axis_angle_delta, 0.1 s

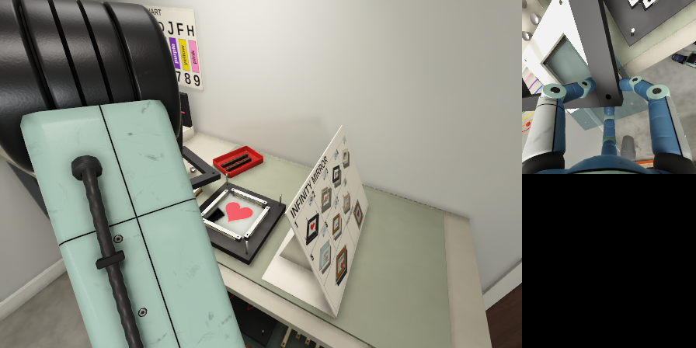R 504 263 975, 26 -6 -96, -95 14 -27, 34, tips 0 -28 146, 21 12 145, -20 12 145. Base. Camera 9 0 1445, 79 -7 -61, -6 -100 3

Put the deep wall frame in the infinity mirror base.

position: 0.2 -1.4 1.0; rotation: -0.01 0.01 -1.00 10.7; gripper: 1.9; thumb: 0.0 3.4 -1.9; index: -3.9 -2.2 -3.2; middle: 3.8 -2.2 -3.1
base: 0.0 0.0 0.0
